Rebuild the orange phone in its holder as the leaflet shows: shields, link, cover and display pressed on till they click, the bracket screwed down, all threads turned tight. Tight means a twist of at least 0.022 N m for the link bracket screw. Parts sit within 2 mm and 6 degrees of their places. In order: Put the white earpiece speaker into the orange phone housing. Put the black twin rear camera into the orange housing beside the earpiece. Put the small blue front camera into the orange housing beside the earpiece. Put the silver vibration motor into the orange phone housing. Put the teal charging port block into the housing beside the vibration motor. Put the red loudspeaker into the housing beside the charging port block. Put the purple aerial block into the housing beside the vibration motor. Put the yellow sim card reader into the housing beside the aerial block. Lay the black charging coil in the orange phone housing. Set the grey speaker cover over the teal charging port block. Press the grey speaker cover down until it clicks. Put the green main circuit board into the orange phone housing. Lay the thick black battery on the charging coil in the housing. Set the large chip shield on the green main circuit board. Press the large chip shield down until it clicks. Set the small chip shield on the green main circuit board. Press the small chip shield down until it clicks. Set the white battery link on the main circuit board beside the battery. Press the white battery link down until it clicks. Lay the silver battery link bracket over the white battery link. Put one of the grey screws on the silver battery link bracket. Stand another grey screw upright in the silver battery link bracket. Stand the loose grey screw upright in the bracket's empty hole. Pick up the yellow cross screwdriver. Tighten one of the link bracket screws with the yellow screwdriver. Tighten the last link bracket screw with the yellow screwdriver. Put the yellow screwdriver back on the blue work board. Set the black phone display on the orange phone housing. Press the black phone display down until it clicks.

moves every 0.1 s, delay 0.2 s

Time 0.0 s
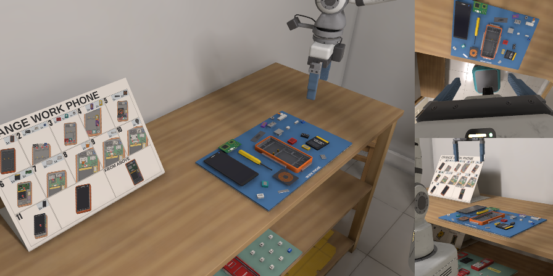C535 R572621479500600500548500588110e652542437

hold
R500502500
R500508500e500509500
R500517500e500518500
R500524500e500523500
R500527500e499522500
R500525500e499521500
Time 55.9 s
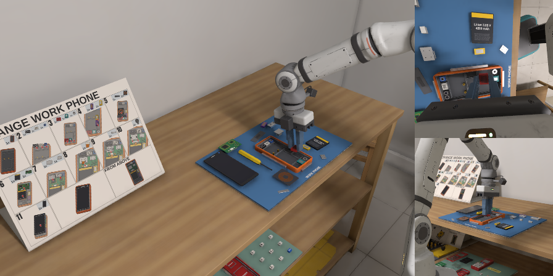C535 R568682491521597488568477430021e623577457

R499506482496500496500
R499506492498500498500
R500504498
R500502500
hold
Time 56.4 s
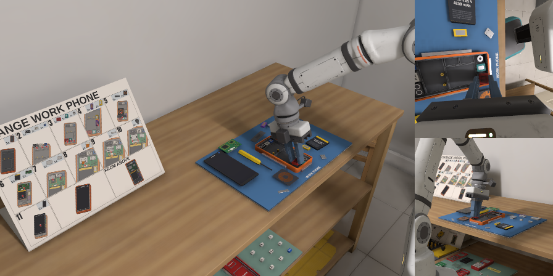C535 R567685483528595483566468432021e620578455

hold
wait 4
R500502500
R500505500
R500505500
R500504500
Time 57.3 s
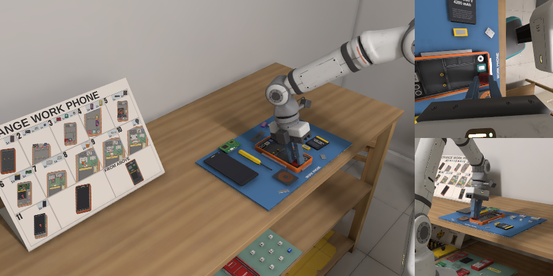C535 R567686483528595483566468432021e619579456

hold
R499501500
hold
R499500500
hold
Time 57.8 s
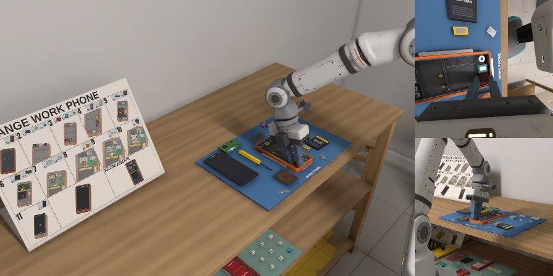C535 R567687483528595483566468432021e618579456

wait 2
R500500500500500500503
hold
R500499500
R500498500
R500497500
R500495500
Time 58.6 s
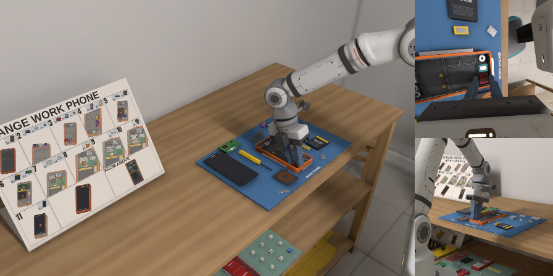C535 R567687483528595483566468432024e618580456

R500494500
R500495499
R500497499
R500498500
hold
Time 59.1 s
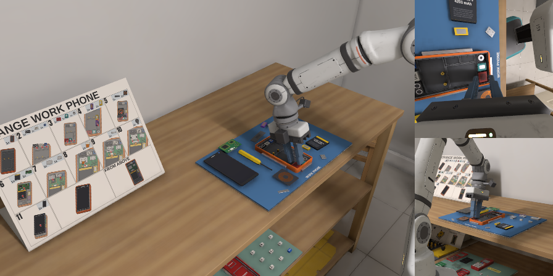C535 R567685483528595483566468432024e619579455

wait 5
R501499500
R500497501500501500514
R498496506501504501500
R496496513501508502500
R492497526502516503500
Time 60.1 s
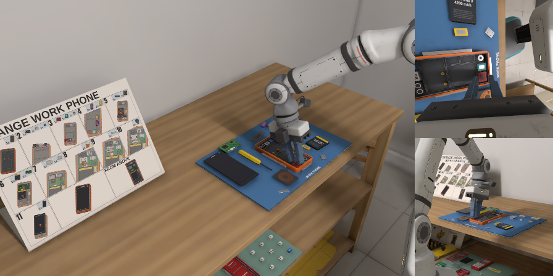C535 R567684483528595483565468431024e619579456

R488498539504524505500
R486500547506529505500
R485500550507531505500
R484500552508532505500
R484500552508532504500
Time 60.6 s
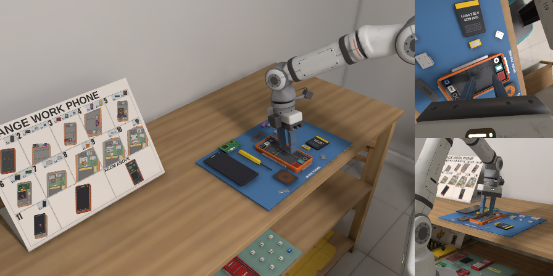C535 R561683501514597482536478409038e619582465

R484500552509532503500
R484500551509531502500
R485501549509529501500
R486502544508527500500
R490506532506520499500
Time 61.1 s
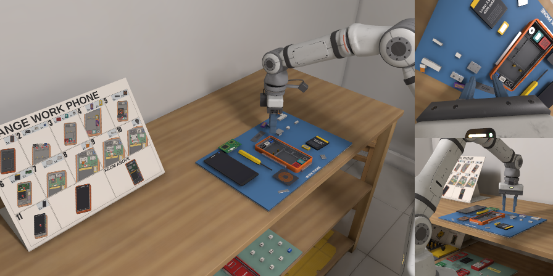C535 R553683529501600493480493402038e616591476

R494508519504512500500
R497507508502505500500
R499505502
R500503500
hold
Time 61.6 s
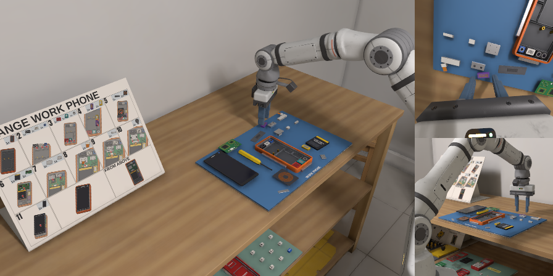C535 R549686541501600499455500411038e612597481

hold
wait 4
R500496500
R500491500500499500532
R500486500500495500500
R500483500500489500500
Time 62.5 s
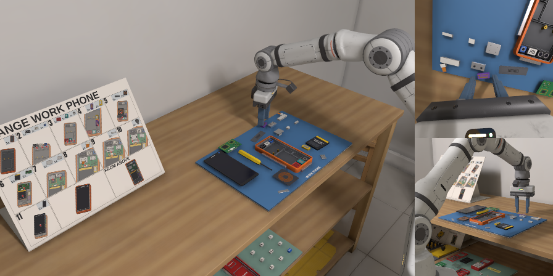C535 R549686541501600500455500411038e613596481

R501484500500477500500
R501487499500465500500
R501493499500457500500
R500497500500454500500
R501500500500453500500
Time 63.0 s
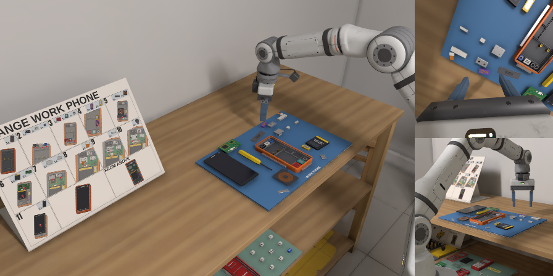C535 R549678541501600500495500400070e614594479

R501500500500453500500
R501499499500453500500
R500500499500453500500
R500500500500453500500
R501500500500453500500
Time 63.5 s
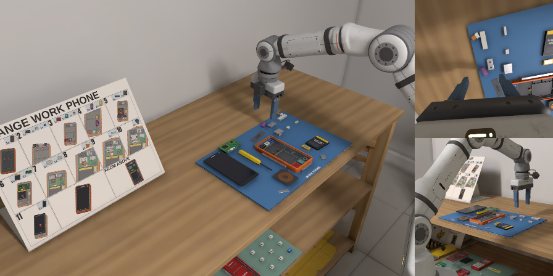C535 R550678541500600500573500432070e615594479

R501500500500453500500
R501500500500453500500
R501500500500453499500
R501499499500454499500
R500499499500458500500
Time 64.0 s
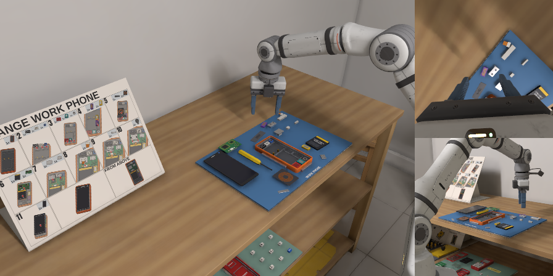C535 R550678541499600500600501504070e615593479

R500500500500464500500
R501500500500476500500
R500500500500488500500
R500499500500496500500
R500500500
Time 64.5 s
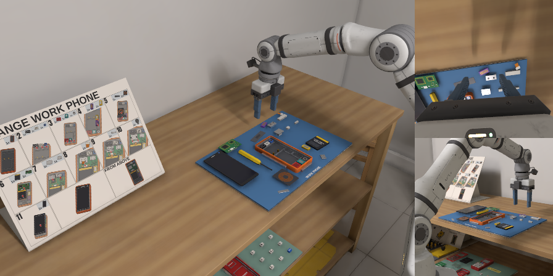C535 R550678541500600500573500568070e615593479

hold
hold
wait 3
R500500500500497500468
R500501500500493500500
R499505501500485500500
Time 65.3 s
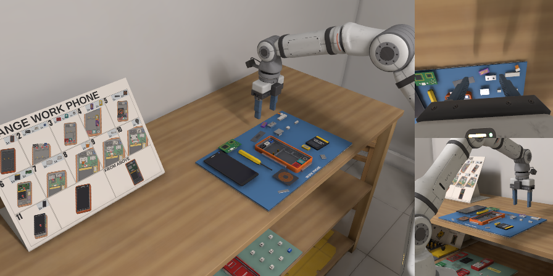C535 R550678541500600500572500570070e615593479

R498509501500479500500
R498514501500481500500
R499516500500486500500
R500515500500493500500
R500511500500498500500
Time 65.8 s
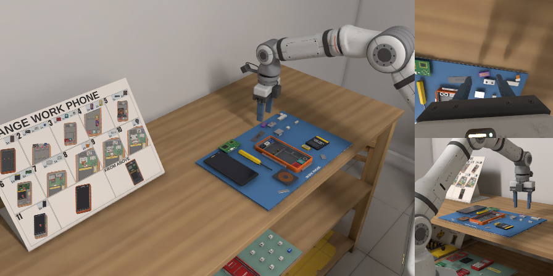C535 R549682541500600500551500586052e614595480

R500506500
hold
hold
hold
hold
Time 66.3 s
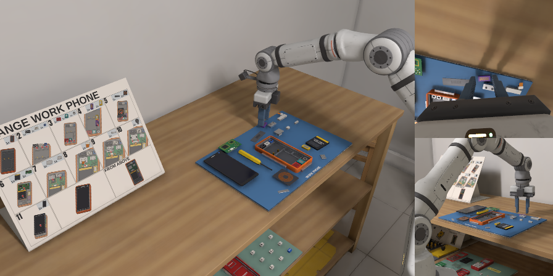C535 R549687541500600500545500589038e613597481

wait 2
R501502500
R501505500
R500506500
R500505500500501500500
R500503500
hold
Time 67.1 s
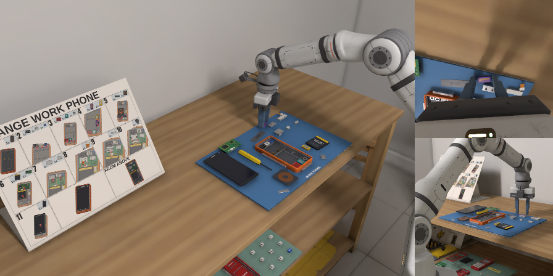C535 R549689541500600500546500589038e612597482

hold
R500500500500500500490
hold
hold
hold
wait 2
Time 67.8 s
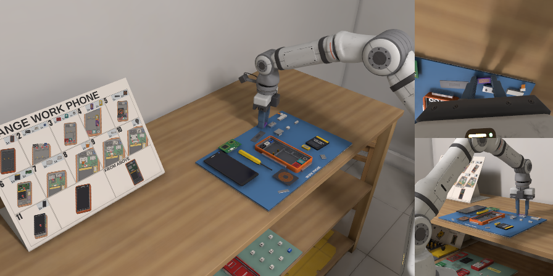C535 R549690541500600500546500589030e612597482

R501496500
R501492499500499500500
R503488494500495501500
R505486487500490501500
R512487475500480502500
R517490463499471504500
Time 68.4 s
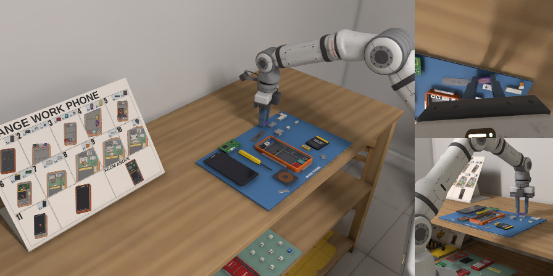C535 R550686540499600499542501591030e614594479

R521494455498465505500
R522497451498462504500
R523499450497461504500
R523499450497461503500
R522500454496463503500
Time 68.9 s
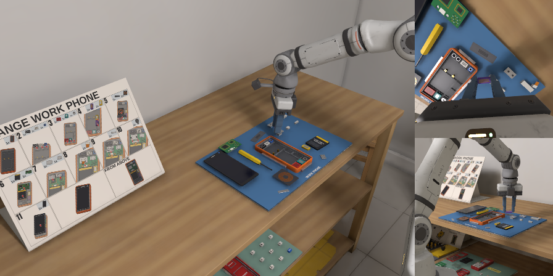C535 R560683518493600495484504599030e626579465

R519502458496467502500
R514505470497476501500
R508507481498485500500
R504507492498493500500
R502505498
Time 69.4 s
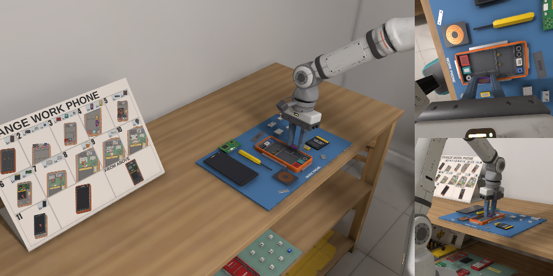C535 R569683498494599487435506576030e632573457

R500503500
R500501500500500500500
R500500500
hold
hold
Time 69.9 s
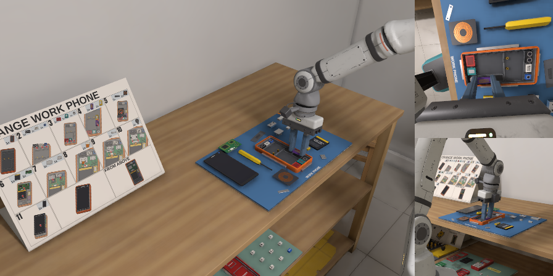C535 R570686496495599485430507571030e632573457

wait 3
R500502500
R500505500
R500505500
R500503500
R500502501
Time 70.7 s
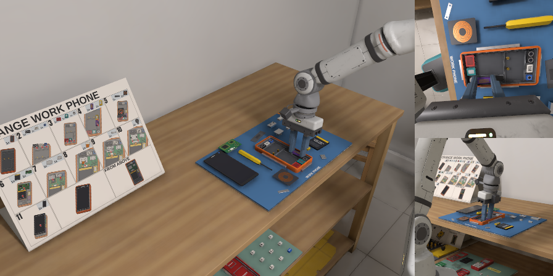C535 R570688496495599484430508571030e631574458

hold
hold
R500500501
hold
hold
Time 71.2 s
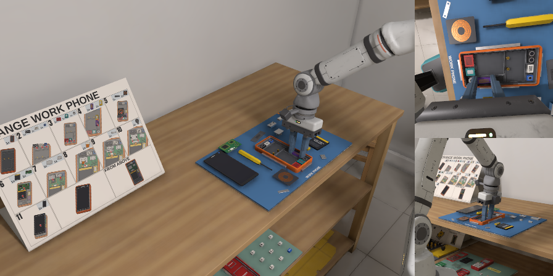C535 R570688496495599485430507571030e631574458

hold
R500500500500500500503
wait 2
R500498500
R500497500
R500495500
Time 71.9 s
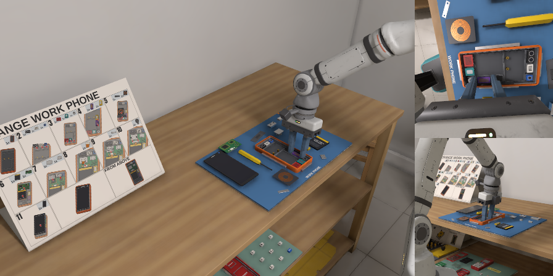C535 R570688496495599485430507571033e631574459

R500495500
R500494500
hold
R501498500
hold
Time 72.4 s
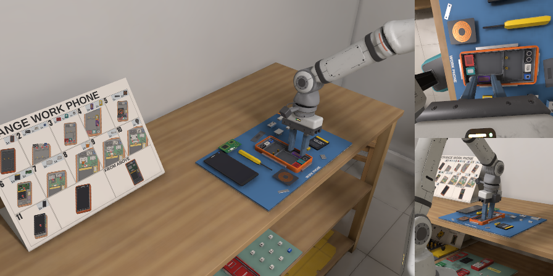C535 R570686496495599485430507571033e632574458

hold
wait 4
R500498500
R500496501501500500500
R504495505502500499500
R509495510504500498500
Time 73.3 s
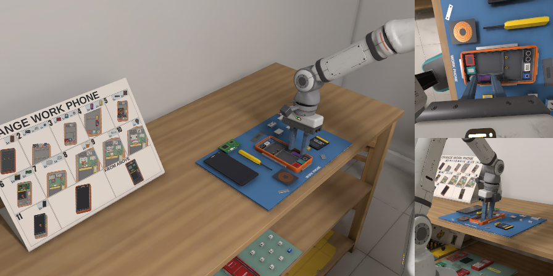C535 R570685496495599485430507571033e632573458

R515497517507500498500
R519500521509500497500
R518504519508500497500
R512507514506500498500
R506508507
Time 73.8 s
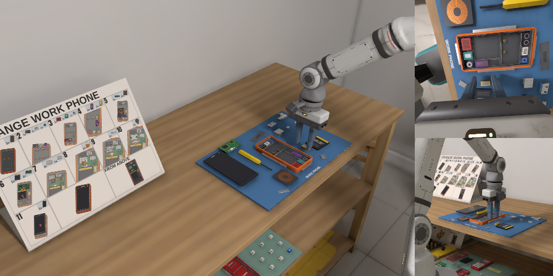C535 R577684504499600496430502572033e635572457

R502506503501500499500
R501503501
hold
hold
hold
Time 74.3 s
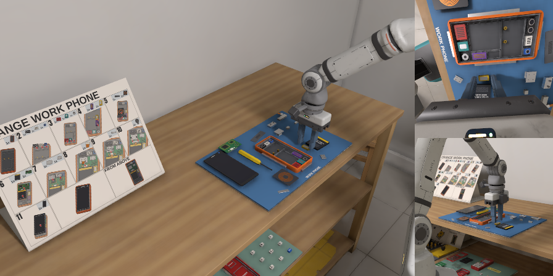C535 R579687507500600499431501572033e635572458

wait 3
R500503499500499500500
R500505499500497500500
R500506500
R500505500500498500500
R500503499
R500502499500499500500
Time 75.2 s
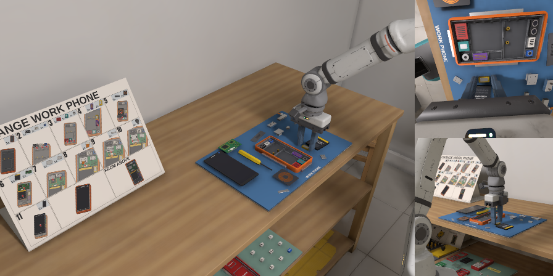C535 R579689507500600499429501570033e634573458

hold
hold
R500500500500500500492
hold
hold
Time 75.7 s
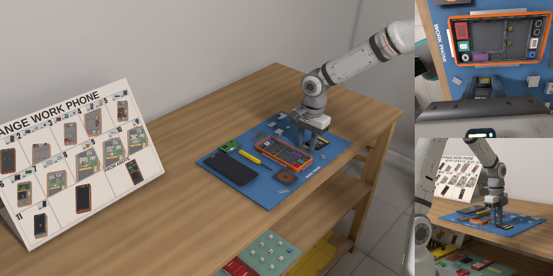C535 R579690506500600499428501569033e634573459

hold
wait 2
R500496500
R499492500
R493487498498500501500
R486485495496501501500
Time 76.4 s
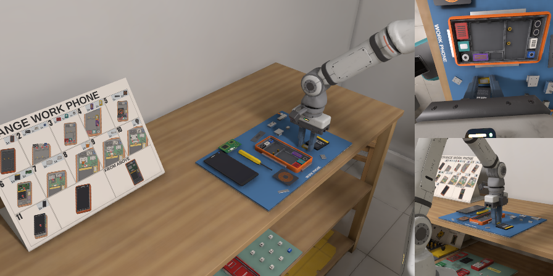C535 R579688506500600499428501569026e634573458

R476488492493502502500
R469493489490502503500
R472500491491502503500
R480505493494501502500
R490507496497501501500
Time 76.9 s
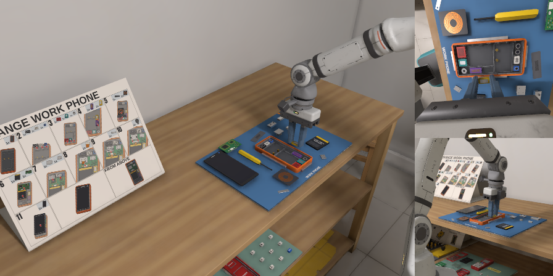C535 R567684502496599487429507571026e629575460

R497506499
R500503500
hold
hold
hold
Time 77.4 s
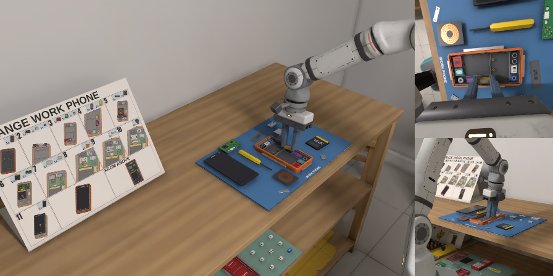C535 R564686501495599484430508571026e627577462

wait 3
R500502500
R500504500
R500505500
R501504500
hold
R500501501
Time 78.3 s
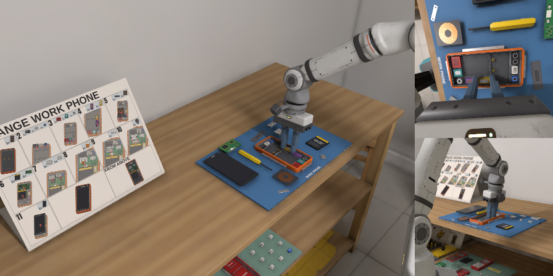C535 R564688501495599484430508571026e627577462

hold
R500500501
R500500501
hold
hold
hold
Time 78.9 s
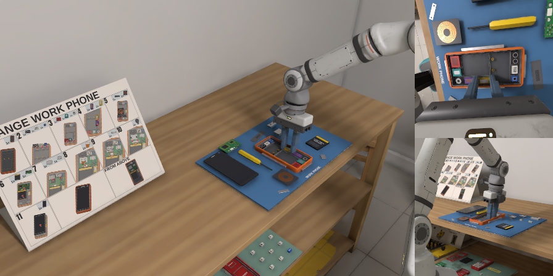C535 R564688502495599484430508571026e626578463

R500500500500500500503
hold
R500499500
R500498500
R500497500
R500495500
R500494500
